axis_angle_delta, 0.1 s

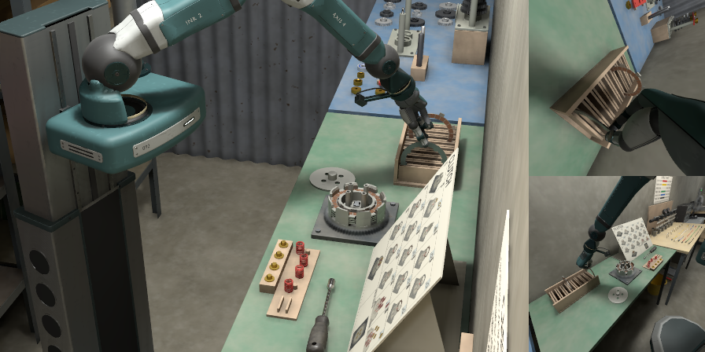R 496 541 117, 53 -14 -84, -11 97 -23, 0, tips 15 39 124, 17 51 125, 6 44 68. Base. Camera 1182 -1097 1041, -50 71 -50, 83 56 -2

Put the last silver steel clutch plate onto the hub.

position: 0.0 -0.1 0.4; gripper: 0.1; thumb: 0.1 1.3 -0.5; index: 0.2 -1.3 -0.5; middle: 0.0 0.0 -0.3
base: 0.0 0.0 0.0
